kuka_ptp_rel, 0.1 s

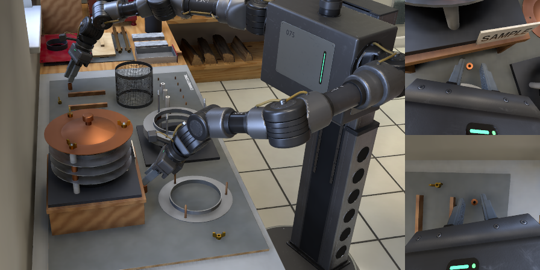R joints 86 69 -118 37 -36 29 -93, 526 -814 64, 50 -8 -87, -15 -99 0, 34. L joints 87 4 -109 82 -34 -19 -66, 619 -99 63, 43 -48 -77, -75 -66 0, 34. Torso joints 726. Base. Camera 1291 1017 1019, -52 -67 -53, -80 60 3

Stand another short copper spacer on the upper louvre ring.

R: PTP_REL {A1 0.14, A2 0.15, A3 0.04, A4 0.29, A5 -0.08, A6 -0.20, A7 -0.04}
L: PTP_REL {A1 0.02, A2 0.05, A3 0.01, A4 0.12, A5 0.00, A6 -0.07, A7 0.03}
